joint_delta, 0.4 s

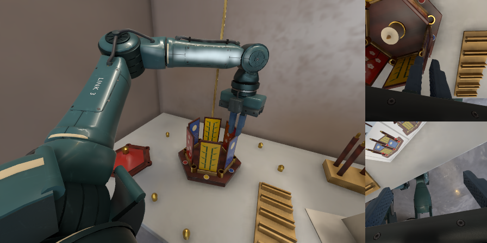R joints 116 61 -91 124 -67 100 -115, 341 -230 178, 0 0 -100, 0 -100 0, 110. L joints 130 39 -120 93 120 -87 47, 472 210 191, -1 0 -100, 3 -100 0, 12. Torso joints 257. Base. Head 45 29. Camera 94 64 431, 62 62 -49, 71 -71 0

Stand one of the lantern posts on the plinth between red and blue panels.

R499500500500499499500500 L533515509477511450474500 T501 B500500500
